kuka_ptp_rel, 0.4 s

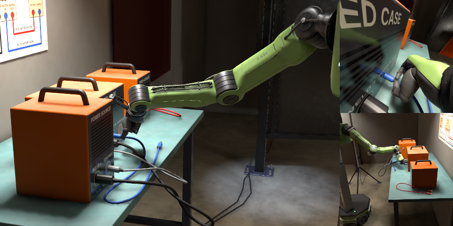R joints 20 47 60 -87 119, 421 -677 47, 24 -25 -94, -67 -74 3, 0, tips 17 35 107, 19 54 109, 6 45 63, -10 43 56. Torso joints 776. Base. Camera 1166 770 588, -52 -81 -27, -84 54 1

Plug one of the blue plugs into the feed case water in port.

PTP_REL {A1 -0.57, A2 -0.04, A3 0.56, A4 -0.15, A5 0.32}
SET_torso({t1 2.1})
